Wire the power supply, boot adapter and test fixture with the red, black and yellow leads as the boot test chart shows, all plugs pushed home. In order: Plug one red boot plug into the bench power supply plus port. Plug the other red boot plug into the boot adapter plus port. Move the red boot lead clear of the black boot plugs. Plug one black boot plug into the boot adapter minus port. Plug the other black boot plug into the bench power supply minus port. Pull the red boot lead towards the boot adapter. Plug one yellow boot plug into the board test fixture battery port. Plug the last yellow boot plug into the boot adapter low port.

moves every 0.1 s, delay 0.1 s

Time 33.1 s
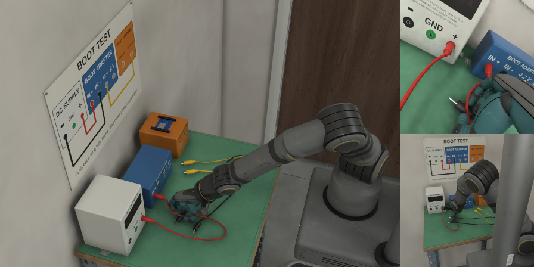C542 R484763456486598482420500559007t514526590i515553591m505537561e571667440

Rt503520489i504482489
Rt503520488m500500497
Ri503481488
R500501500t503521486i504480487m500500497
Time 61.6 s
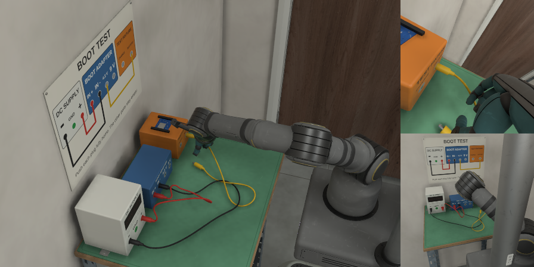C542 R498753507476597506559509580012t514522590i514556591m505537562e555682436

R502509484508509494500
hold
R501501499501501499500
hold
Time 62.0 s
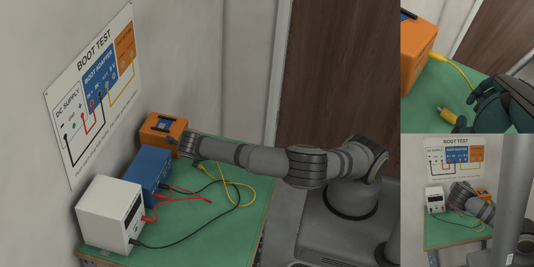C542 R499755503482597515565500576012t514522590i514556591m505537562e554688432

hold
R497506502500499500500
R494512504499498500500
R493516505
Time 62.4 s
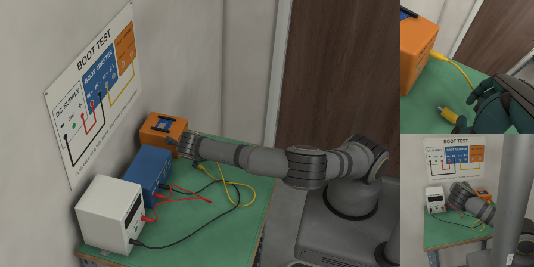C542 R498757503483597515565500576012t514522590i514556591m505537562e553689433

R495516505500498500500t500502500i500498500
R497514503500498500500t500503500i500497499
R499512502t500502500i500499500
R499507501t500503499i500497499m500500499
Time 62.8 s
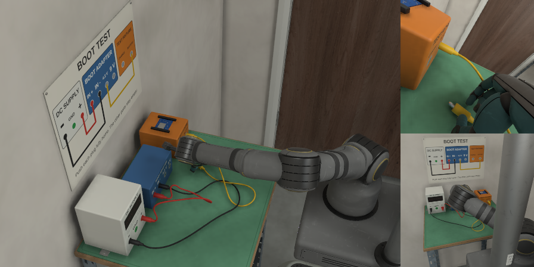C542 R496763504483597514563500578009t514524590i515555591m505537562e551692434

Rt500500501i500500501m499500500
R500501501t500499501m500500501
Rt500501501i500498501m500500501
Rt500504500i500495500
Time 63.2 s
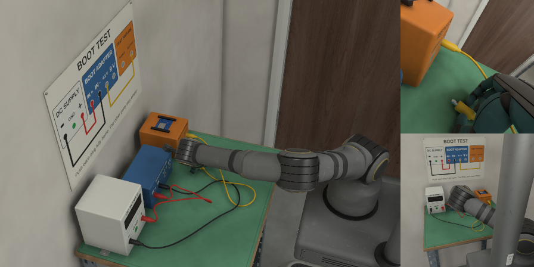C542 R496764505482597514563500578008t514525591i515554592m505537563e551692434

Ri500494500
Rt500504500i501494500
Rt500498499i500499499
Rt501507495i502491494m500500498
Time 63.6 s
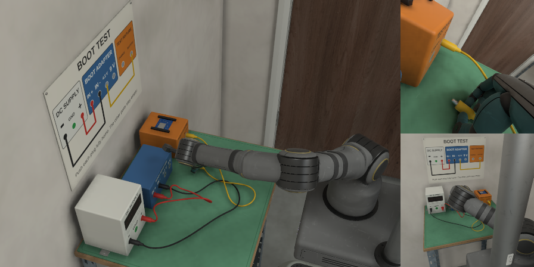C542 R496764505482597514563500578004t514527591i515550593m505537563e551692434

Rt502516490i503484488m500500497
Rt503522486i505481485
Rt503520488i504482487m500500497
Rt503521488i504481486
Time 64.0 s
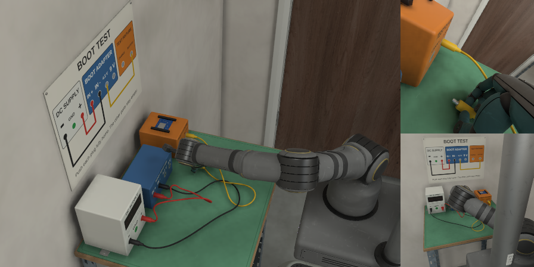C542 R496764505482597514563500578000t514529589i516548590m505537559e551692434

Rm500500497
hold
hold
R500492500m500500498
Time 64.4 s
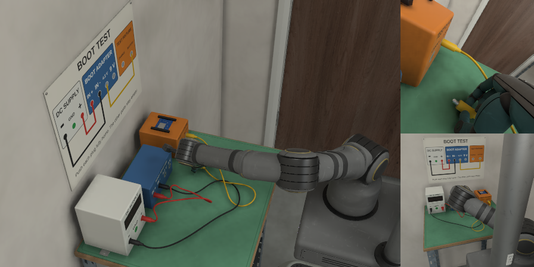C542 R496764505482597514563500578000t514530589i516548591m505537557e551692434

R500485499
R499479495497498502500
R497478491494496504500m500500498
R495476482488492508500
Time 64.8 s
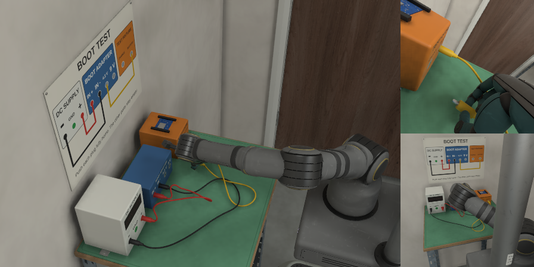C542 R496758503480597511561504579000t514530589i515548591m505537555e553688434

R492476473483488511500
R490483466478485513500t504520488m500501499
R489493464476484513500
R488503468477486511500
